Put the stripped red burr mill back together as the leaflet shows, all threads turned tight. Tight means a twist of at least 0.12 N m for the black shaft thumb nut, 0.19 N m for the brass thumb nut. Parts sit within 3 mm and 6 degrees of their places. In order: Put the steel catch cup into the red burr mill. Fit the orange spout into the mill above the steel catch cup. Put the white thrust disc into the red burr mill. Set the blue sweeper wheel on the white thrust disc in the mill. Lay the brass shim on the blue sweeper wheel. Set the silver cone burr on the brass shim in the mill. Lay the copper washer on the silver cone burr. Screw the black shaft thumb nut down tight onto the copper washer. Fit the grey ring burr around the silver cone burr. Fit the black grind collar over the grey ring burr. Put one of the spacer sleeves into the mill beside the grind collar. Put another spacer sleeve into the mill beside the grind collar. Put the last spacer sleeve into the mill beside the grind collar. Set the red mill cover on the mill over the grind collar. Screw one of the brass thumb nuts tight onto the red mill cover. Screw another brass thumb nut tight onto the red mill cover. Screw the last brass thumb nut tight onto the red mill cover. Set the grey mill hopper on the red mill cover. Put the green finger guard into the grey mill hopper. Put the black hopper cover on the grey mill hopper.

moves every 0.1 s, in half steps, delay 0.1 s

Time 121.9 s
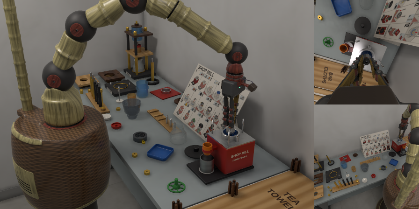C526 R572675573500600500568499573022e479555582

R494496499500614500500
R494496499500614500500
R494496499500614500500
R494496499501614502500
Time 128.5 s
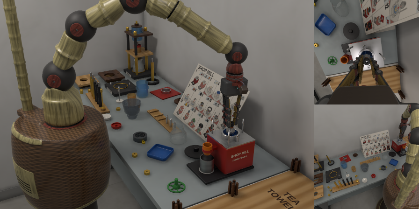C526 R572675573500600500595500530022e479556582

R494496499500614500500
R493496497500614500500
R493496497500614500500
R492496498500614500500
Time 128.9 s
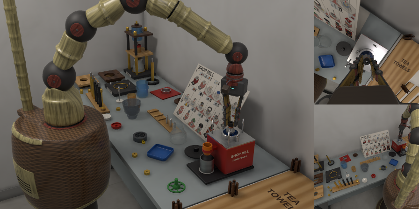C526 R572675573501600500586499449022e479555582

R492496498498614501500
R492496498499614503500
R492496498501614502500
R490496499501614502500
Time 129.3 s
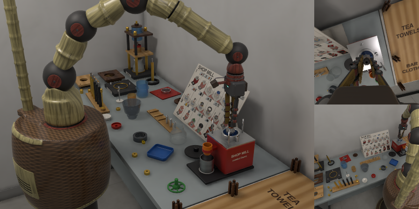C526 R572675573501600500510500401022e479555582

R490496499501614502500
R491496501501614502500
R491496501501614502500
R491496501501614502500
